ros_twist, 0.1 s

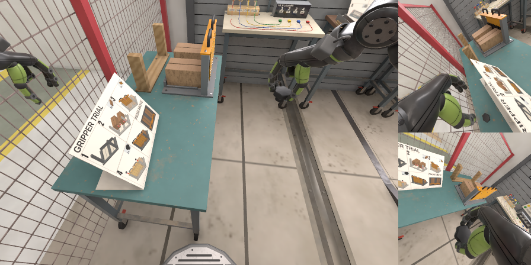R 486 -222 394, 0 -1 -100, 87 50 0, 37, tips 15 19 124, 24 71 125, 6 73 125, -10 43 56, -22 42 51. L 509 438 379, 1 -4 -100, -100 0 -1, 61, tips 15 -9 124, 24 -85 125, 6 -85 125, -10 -40 66, -22 -39 60. Base. Head 0 50. Camera 100 1 683, 64 0 -77, 0 -100 0

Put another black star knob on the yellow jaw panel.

right_twist: {linear: {x: 0.000, y: 0.000, z: 0.000}, angular: {x: 0.00, y: 0.00, z: 0.00}}
right_gripper: {position: 0.023}
right_thumb: {thumb_x: 0.000, thumb_y: 0.000, thumb_z: 0.000}
right_index: {index_x: 0.000, index_y: 0.000, index_z: 0.000}
right_middle: {middle_x: 0.000, middle_y: 0.000, middle_z: 0.000}
right_ring: {ring_x: 0.000, ring_y: 0.000, ring_z: 0.000}
right_little: {little_x: 0.000, little_y: 0.000, little_z: 0.000}
left_twist: {linear: {x: 0.035, y: 0.174, z: -0.143}, angular: {x: 0.09, y: 0.00, z: -0.02}}
left_gripper: {position: 0.062}
left_thumb: {thumb_x: 0.000, thumb_y: 0.000, thumb_z: 0.000}
left_index: {index_x: 0.000, index_y: 0.000, index_z: 0.000}
left_middle: {middle_x: 0.000, middle_y: 0.000, middle_z: 0.000}
left_ring: {ring_x: 0.000, ring_y: 0.000, ring_z: 0.000}
left_little: {little_x: 0.000, little_y: 0.000, little_z: 0.000}
cmd_vel: {linear: {x: 0.000, y: 0.000}, angular: {z: 0.00}}
head: {pan: 0.00, tilt: 0.00}
